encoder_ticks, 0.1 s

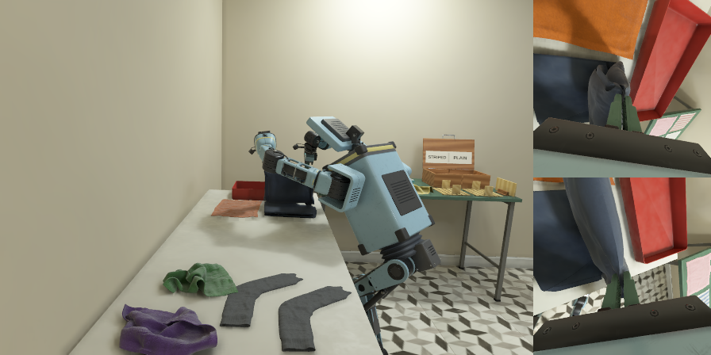R joints 151 16 -90 102 -84 104 41, 490 -63 234, 34 -24 -91, 60 -69 40, 7. L joints 138 20 -84 63 -75 84 -95, 659 82 231, 18 -36 -92, 60 -70 39, 4. Torso joints 313. Base. Camera -827 1708 597, 66 -72 -19, -73 -68 3
3765,2235,1019,3204,1092,3230,2509,7,3618,2280,1093,2763,1194,3002,963,4,313,0,0,2048

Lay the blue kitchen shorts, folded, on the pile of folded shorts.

3753,2216,1015,3226,1089,3222,2551,5,3602,2327,1091,2837,1187,2984,984,4,313,0,0,2048
